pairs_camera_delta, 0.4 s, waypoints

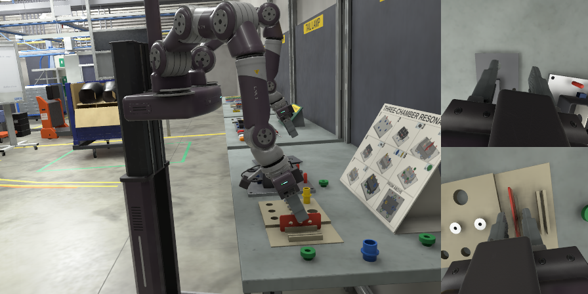R 198 165 890, 47 86 20, 0 22 -98, 26. L 304 -60 1506, 48 86 18, -1 21 -98, 50. Base. Camera 410, -7 -98 -21

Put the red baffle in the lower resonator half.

R: position x=+1 y=+3 z=+1 rotation rx=-0.1 ry=+0.0 rz=-0.1 | L: position x=+0 y=+0 z=+0 | base forward=+0 left=+0 turn_left=+0.0
